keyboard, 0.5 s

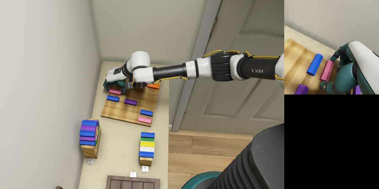R -97 1002 651, -2 100 -6, -98 0 21, 37, tips 15 11 124, 15 83 126, 6 43 74, -10 40 66, -21 39 60. Camera 1040, 2 85 53, 100 -2 0

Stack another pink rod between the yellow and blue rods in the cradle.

> f2 x19 thumb 0 3 0 index 0 -5 0 little 0 1 -1
